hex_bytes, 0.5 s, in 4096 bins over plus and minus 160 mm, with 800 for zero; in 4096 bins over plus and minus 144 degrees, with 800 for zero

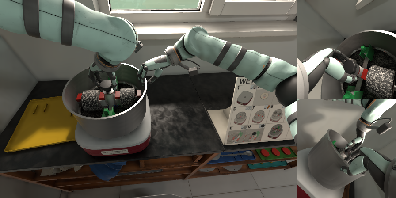R -8 310 348, -37 93 -7, -91 -37 -18, 0, tips 13 32 104, 18 44 105, 2 44 105. L -138 295 322, 3 100 2, 90 -2 -44, 49, tips 12 -8 105, 18 -70 106, 3 -70 106. Base. Camera 563, 1 75 66, 100 -1 0

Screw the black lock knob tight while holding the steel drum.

800800800800800800FF58008008008008008008008008008057FD8027FF7FF81C9C87FC76580180088E80080089C800800800800
